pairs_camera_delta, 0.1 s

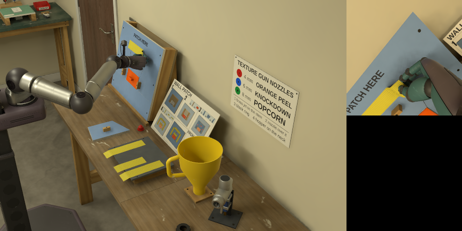R -171 -325 2382, 7 -35 93, 97 24 2, 0, tips 15 41 124, 24 52 126, 6 52 124, -10 43 56, -22 42 51. Base. Camera 1334, 1 -85 -53

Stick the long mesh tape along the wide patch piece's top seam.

position x=+4 y=+4 z=-2 rotation rx=-0.1 ry=+0.2 rz=+0.0 thumb thumb_x=-2 thumb_y=+11 thumb_z=-4 index index_x=-3 index_y=-9 index_z=-4 middle middle_x=-1 middle_y=-4 middle_z=-2 ring ring_x=+0 ring_y=-1 ring_z=+0 little little_x=+0 little_y=+0 little_z=+0 | base forward=+0 left=+0 turn_left=+0.0
